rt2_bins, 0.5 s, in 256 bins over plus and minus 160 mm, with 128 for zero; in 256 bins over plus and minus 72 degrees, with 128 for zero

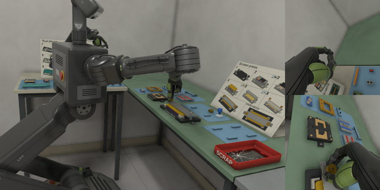R 471 -142 52, 0 -2 -100, 71 71 -1, 18, tips 17 30 124, 23 62 124, 6 65 124, -10 40 64, -21 39 58. L 327 468 231, 31 15 -94, -85 -39 -34, 0, tips 33 -78 94, 29 -110 121, 5 -40 64, -10 -37 59, -22 -38 55. Base. Camera -330 -1019 403, 55 78 -28, 83 -55 8

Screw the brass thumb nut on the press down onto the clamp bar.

0 129 128 129 129 127 42 246 127 124 132 128 128 129 128 129 129 128 128 124 129 129 125 128 128 128 128 128 128 255 128 128 128 128 128 128 128 128 128 128 128 128 128 128 128 128 128 128
